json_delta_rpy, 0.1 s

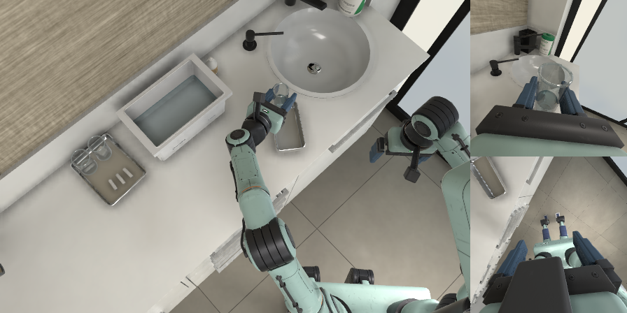R 297 13 317, 0 0 -100, 0 -100 0, 94. L 507 267 201, 81 -50 -31, -50 -86 8, 44. Camera -80 378 1343, 33 1 -94, 5 -100 1

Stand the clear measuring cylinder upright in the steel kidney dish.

{"left": {"position": {"x": -0.7, "y": -7.6, "z": -17.3}, "rotation": {"roll": 0.0, "pitch": -0.2, "yaw": -3.8}, "grip": 0.42}}
